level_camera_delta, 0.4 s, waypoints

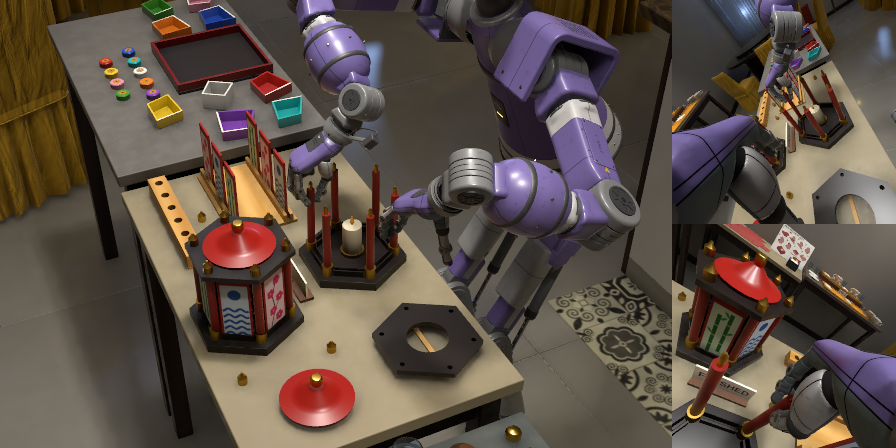R -72 1158 1577, -3 100 0, -97 -2 -23, 7, tips 15 34 124, 24 55 125, 6 57 126, -10 43 56. L 124 1048 1291, 0 100 0, 69 0 -72, 96, tips 15 12 123, 21 -106 124, 4 -106 125, -13 -107 122. Base. Camera 1270, -1 61 79, 100 2 0

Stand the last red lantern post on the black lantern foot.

R500500500500500500506t500497500i500503500m500503500r499500500 L500500500 B500500500
